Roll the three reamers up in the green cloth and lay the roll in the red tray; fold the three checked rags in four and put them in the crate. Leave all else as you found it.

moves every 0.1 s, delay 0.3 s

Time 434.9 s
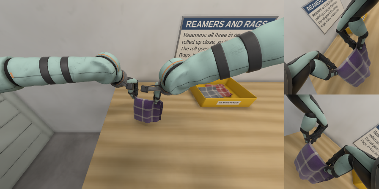C538 R514572334488599502501498600000t514525604i518537604m503536604e578493280 L490573339513599497461502408000t511467604i518458605m503464602e406525292 E500530

R498498498500492501500 L498498489500491500500
L499498493500495500500m501504498
R499499499500499501500 Li497520490
hold
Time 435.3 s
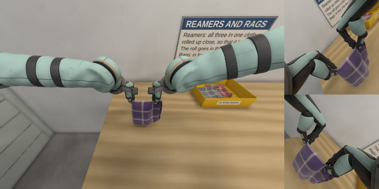C538 R513572333487599499481498598000t514525604i518537604m503535604e584497280 L488572332514599499482502402000t511467604i518458605m503464602e406519289 E500530

R500498499
L500499499t505473486i497520489m501505497
Lt505472486
hold
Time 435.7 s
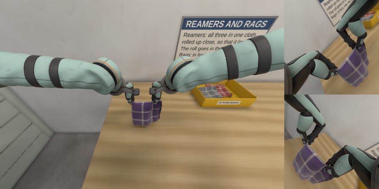C538 R512572333486599499479498598000t514525604i518537604m503535604e585498281 L488572331514599499485501401000t511467604i519458605m504464603e406518289 E500530

L501499499i497521489
hold
L500499499
hold
hold
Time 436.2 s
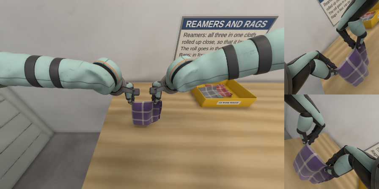C538 R512572333486599499479498598000t514525604i518537604m503535604e585498281 L488572331514599499485501401000t511466604i518457606m503464602e406518289 E500530

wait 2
L500498499
R500498498
Re500503499 Le500503501
Re501506499 L500498499e500505501
R500498499e503509499 L500497499e499507502
Re503510499 Le499508502
